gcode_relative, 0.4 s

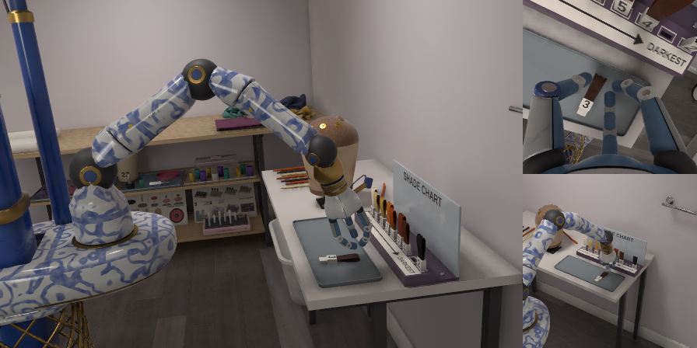R 654 -169 64, 33 2 -94, -22 -97 -10, 25, tips 0 -38 147, 10 6 147, -10 6 147. Camera 229 -1185 578, 19 94 -29, 97 -22 -8

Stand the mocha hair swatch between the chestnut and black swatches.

G91 G1 X-10.0 Y4.4 Z-18.4 A1.4 B17.0 C-0.8 S24.9
